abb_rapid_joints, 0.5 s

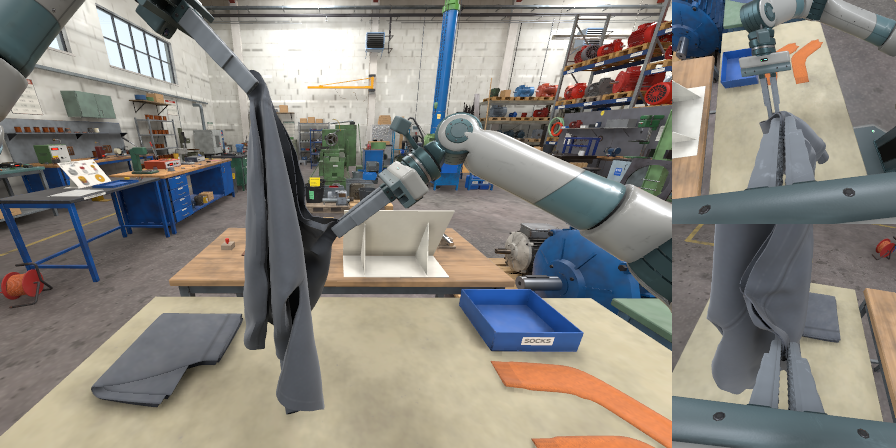R joints 104 33 -74 87 128 -70 -31, 628 -8 432, 0 78 -63, 100 0 0, 9. L joints 127 24 -66 46 130 -111 -36, 592 130 676, -1 -68 -73, -100 1 0, 4. Torso joints 639. Base. Head 0 19. Camera 150 0 606, 94 0 -33, 0 -100 0
T_ROB_R: MoveAbsJ [104.1,33.5,-73.9,87.0,127.5,-69.6,-31.3], vmax, fine, tool0;
T_ROB_R: g_MoveTo 8.9;
T_ROB_L: MoveAbsJ [126.7,23.7,-65.6,45.6,130.0,-110.6,-36.0], vmax, fine, tool0;
T_ROB_L: g_MoveTo 4.3;
Set_torso [638.9];
Set_base [0.0,0.0,0.0];
Set_head [-0.1,18.9];

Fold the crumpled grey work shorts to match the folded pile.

T_ROB_R: MoveAbsJ [112.8,31.1,-75.5,73.5,128.0,-88.4,-35.0], vmax, fine, tool0;
T_ROB_R: g_MoveTo 7.2;
T_ROB_L: MoveAbsJ [124.4,23.1,-69.0,45.9,125.0,-113.0,-41.1], vmax, fine, tool0;
T_ROB_L: g_MoveTo 6.6;
Set_base [0.0,-0.1,0.0];
